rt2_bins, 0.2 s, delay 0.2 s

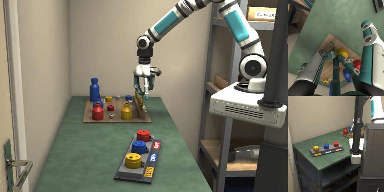R 562 97 162, 1 0 -100, 91 42 1, 4, tips 0 -9 145, 96 -31 141, 7 8 146, -6 9 146, -95 -31 142. Base. Camera -265 1391 581, 51 -81 -27, -84 -54 4

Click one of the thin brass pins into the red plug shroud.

0 105 165 127 127 128 130 207 128 128 128 128 128 128 128 128 128 128 128 128 128 128 128 128 128 128
